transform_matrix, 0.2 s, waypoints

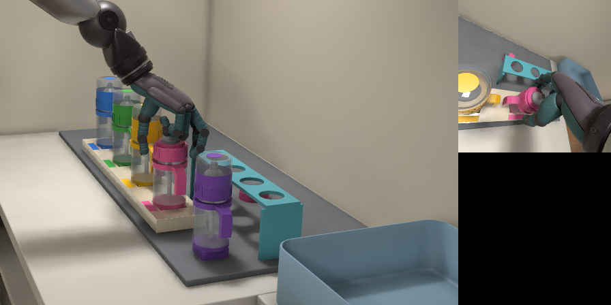R 542 -166 939, -1 0 -100, 91 -41 -1, 69, tips 15 5 124, 24 88 126, 6 89 125, -10 40 66, -22 39 59. Base. Camera 102 -1340 1315, 41 87 -29, 91 -41 4
matrix: 0.406 0.914 -0.014 0.542 0.914 -0.406 -0.003 -0.166 -0.009 -0.012 -1.000 0.939; gripper: 0.069; thumb: 0.015 0.005 0.124; index: 0.024 0.088 0.126; middle: 0.006 0.089 0.125; ring: -0.010 0.040 0.066; little: -0.022 0.039 0.059
base: 0.000 0.000 0.000

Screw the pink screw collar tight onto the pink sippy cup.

matrix: 0.068 0.998 -0.006 0.544 0.998 -0.069 -0.003 -0.167 -0.004 -0.006 -1.000 0.940; thumb: 0.015 0.004 0.125
